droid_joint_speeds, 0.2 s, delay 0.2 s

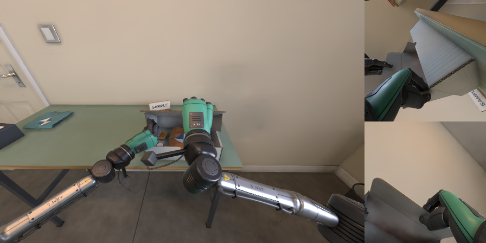R joints 61 30 -66 128 -37 -83 69, 550 -21 239, 90 -2 -43, 43 1 90, 0, tips 15 37 124, 20 51 124, 4 50 126, -13 50 123, -28 52 109. L joints 34 51 -41 114 -61 -11 22, 615 129 130, 99 6 11, -5 100 -8, 0, tips 15 -38 124, 21 -52 126, 4 -51 126, -13 -51 121, -29 -49 110. Torso joints 180. Base. Head 0 22. Camera 186 0 442, 83 0 -56, 0 -100 0

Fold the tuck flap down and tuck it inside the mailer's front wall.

[-0.08, 0.09, -0.22, -0.07, -0.54, 0.10, 0.28, 1.00, 0.000, 0.000, 0.000, 0.000, 0.000, 0.000, 0.000, 0.000, 0.000, 0.000, 0.000, 0.000, 0.000, 0.000, 0.000, 0.00, 0.01, -0.01, 0.00, 0.01, -0.01, -0.01, 1.00, 0.000, 0.000, 0.000, 0.000, 0.000, 0.000, 0.000, 0.000, 0.000, 0.000, 0.000, 0.000, 0.000, 0.000, 0.000, 0.000, 0.000, 0.000, 0.00, 0.00, 0.00]
